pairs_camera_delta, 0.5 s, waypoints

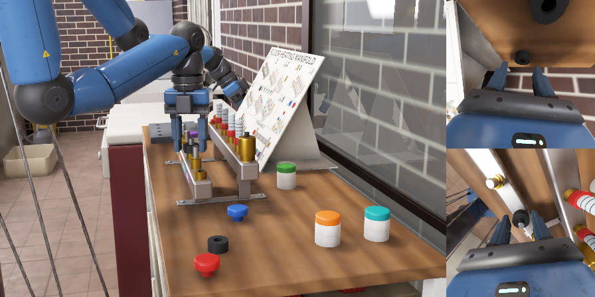R -70 -6 1114, 2 97 25, 98 2 -18, 44. L 94 -109 1671, 59 80 11, 16 -25 96, 52. Base. Camera 1261, -2 -97 -25

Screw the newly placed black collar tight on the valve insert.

R: position x=+0 y=-1 z=+0 rotation rx=-1.4 ry=-61.3 rz=-15.8 | L: position x=+0 y=+0 z=+0 | base forward=+0 left=+0 turn_left=+0.0
